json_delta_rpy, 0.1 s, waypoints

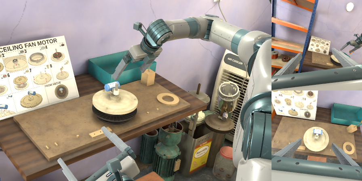R 568 -363 262, 44 -28 -85, -54 -84 -1, 128. L 502 202 307, 77 -63 -8, -55 -72 43, 128. Base. Camera 190 914 920, 23 -85 -48, -95 -31 10

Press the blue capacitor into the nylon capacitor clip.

{"right": {"position": {"x": -20.4, "y": 13.4, "z": 17.6}, "rotation": {"roll": 0.3, "pitch": 1.1, "yaw": 0.0}}, "left": {"position": {"x": 0.0, "y": 0.2, "z": 0.0}}}
